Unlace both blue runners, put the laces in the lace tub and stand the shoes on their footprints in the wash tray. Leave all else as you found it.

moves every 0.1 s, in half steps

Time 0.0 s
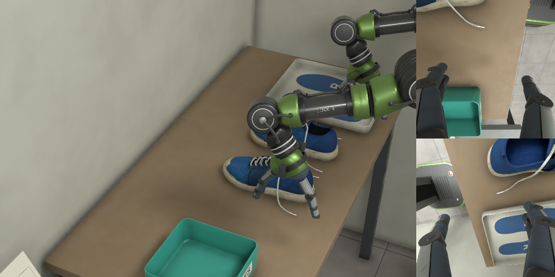C537 R606777655500600500416500555126t500425646i512574647m488574647e673696655 L544777556500600500584500445126t500575645i512426647m488426647e612696559

R504498500 L504498500
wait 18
E490502
E465507
E433513
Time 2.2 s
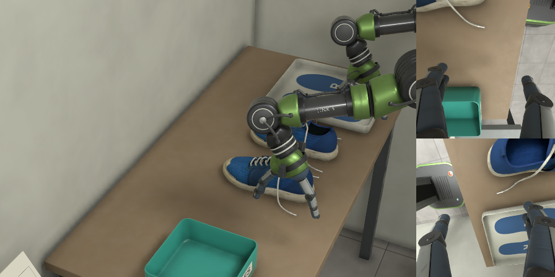C537 R606777655500600500416500555126t500425646i512574647m488574647e673696655 L544777556500600500584500445126t500575645i512426647m488426647e612696559

E408517
E402518
E418515
L503496501 E449509
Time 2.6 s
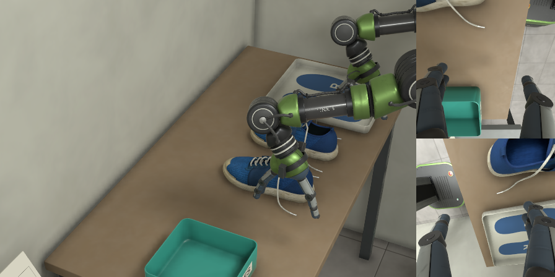C537 R606777655500600500416500555126t500425646i512574647m488574647e673696655 L544777556500600500584500445126t500575645i512426647m488426647e612696559

hold
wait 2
L503498501
hold
hold
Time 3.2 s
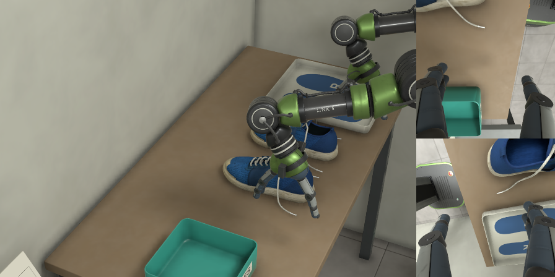C537 R606777655500600500416500555126t500425646i512574647m488574647e673696655 L544777556500600500584500445126t500575645i512426647m488426647e612696559

R497490499509512511500t500506500i500494500m500494500 L500480528508518507500t500494500i500506500m500506500
R494480497517526520500t500512500i500488500m500488500 L498462557519536512500t500488500i500512500m500512500
R493470495523538528500 L498448580524550514500t500488500i500512500m500512500
R494466494525542532500t500511499i500490499m500490499 L500440588526554513500t500489500i500511500m500511500
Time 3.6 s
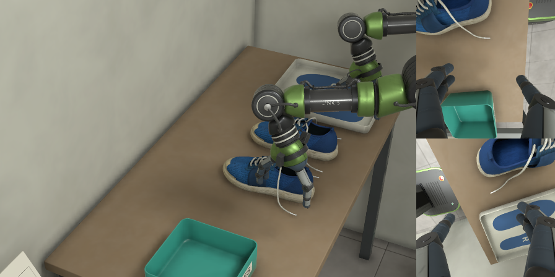C537 R604775655493599507423490563111t500435646i512563647m488563647e680700653 L543773562496600508575508434112t500565646i512436647m488436647e617699561

R496466493523544535500t500511500i500489500m500489500 L501440590524556509500t500489500i500511500m500511500
R496466493520546535500t500511500i500489500m500489500 L503442589523556508500t500489500i500511500m500511500
R498470492516546535500t500512500i500488500m500488500 L504442586521556504500t500489500i500511500m500511500
R500472493514548536500t500511499i500489499m500489499 L507446584522556501500t500489500i500511499m500511499
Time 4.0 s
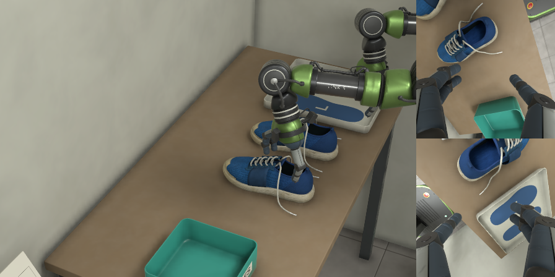C537 R603769654477594525448467578083t500449646i512549647m488549647e691705650 L543763579497597523548521415084t500551646i512450647m488450647e621701564

R504478491509548536500t500511494i500489494m500489494 L511450582520554498500t500489495i500511494m500511494
R507482489506548538500t500512489i500488489m500488489 L515456582518554494500t500489491i500512490m500512490
R511488487502546538500t500513485i500487485m500487485 L517466578516554495500t500487484i500513485m500513485
R513494486499546538500t500512489i500489489m500489489 L521476576516554495500t500489488i500511489m500511489
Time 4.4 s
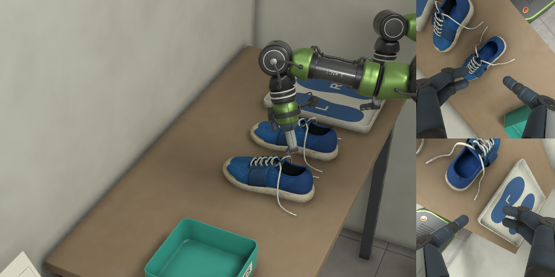C537 R603767653467587535478456587051t500465634i512533634m488533634e703709648 L545757592508595532521529407052t500536635i512467635m488467635e621700567

R515498486494546538500t500511494i500489494m500489494 L522486573515554498500t500489492i500510493m500510493
R517500485490546538500t500510498i500490498m500490498 L524492569516556500500t500499500i500500499m500500499
R520500483485544539500t500506499i500494499m500494499 L528496567515556503500t500492495i500505497m500505497
R522500482483544538500t500506499i500494499m500494499 L530498564514558504500t500496498i500503499m500503499
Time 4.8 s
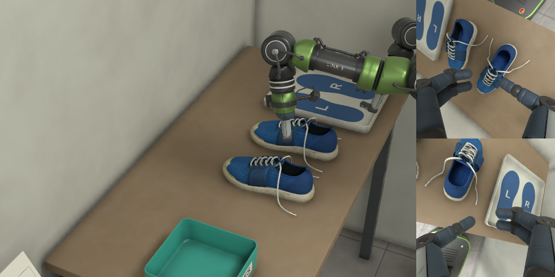C537 R605767651460582540506458591032t500475630i512524631m488524631e715711648 L549755602518592535496536407042t500530631i512471631m488471631e622700570

R523498480480542537500t500501499i500499499m500499499 L531498561512558505500t500489494i500508497m500508497
R525498479476540539500t500506498i500496499m500496499 L532498560512558505500t500499500i500501500m500501500
R526500478474538538500t500503500i500497500m500497500 L532498555512558505500t500494498i500505499m500505499
R528500477471536538500t500506498i500496499m500496499 L534500554510558506500t500504503i500498502m500498502
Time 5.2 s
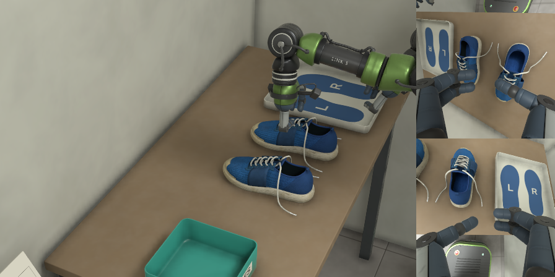C537 R609767647452578540537476590023t500480629i512520630m488520630e726711649 L554755612528590534462542418028t500522627i512477629m488477629e624701573

R528500477469536539500t500500501i500499501m500499501 L534498550510558506500
R528498477468532537500t500505498i500496499m500496499 L533498548508558507500
R522498482477522527500t500498501i500500501m500500501 L533498545507558508500i500499500m500499500
R513498490 L532498544507558508500
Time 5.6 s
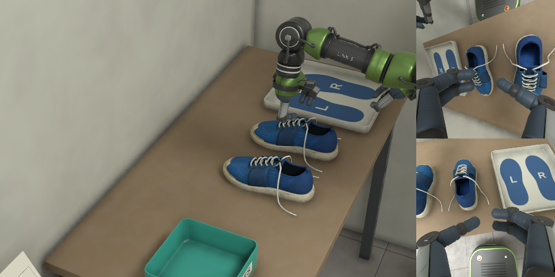C537 R612767644445575537553496585017t500483628i512517630m488517630e736710650 L558755619534590528440544433034t500526629i512475631m488475631e627701575

L533498541507558508500
Rt500499501 L531498537505554509500
L522500526504540507500
hold
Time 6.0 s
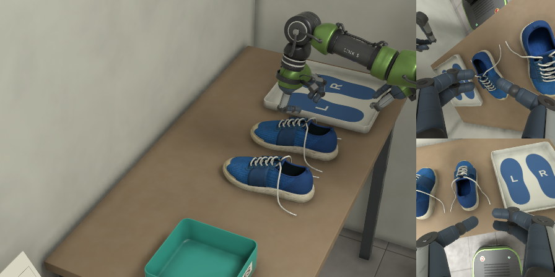C537 R612767643444574537554500584021t500480629i512518631m488518631e738710650 L563755625538591519420542457034t500526629i512475630m488475630e630702576

hold
hold
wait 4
R503498498 L504496500
hold
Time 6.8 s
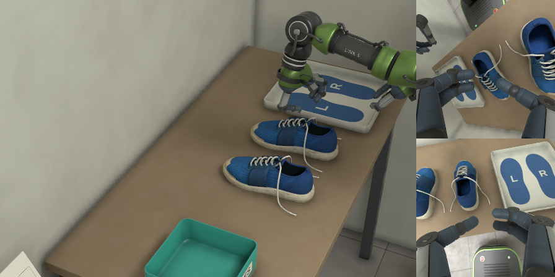C537 R612767643444574537554500584021t500480629i512518631m488518631e738710650 L564755626538591519419542459034t500526629i512475630m488475630e630703577

hold
hold
hold
B502503501
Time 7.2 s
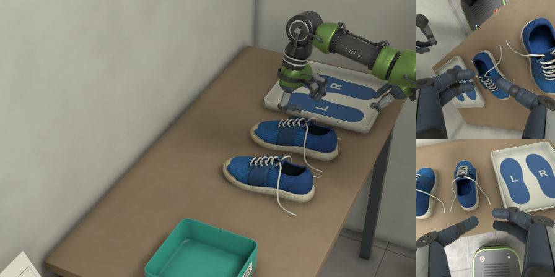C537 R612766643444574537554500584021t500480629i512518631m488518631e738710651 L564755626538591519419542459034t500526629i512475630m488475630e631703576

B506512504
B512524508
L494502494 B518537511
R491502492 B523547514
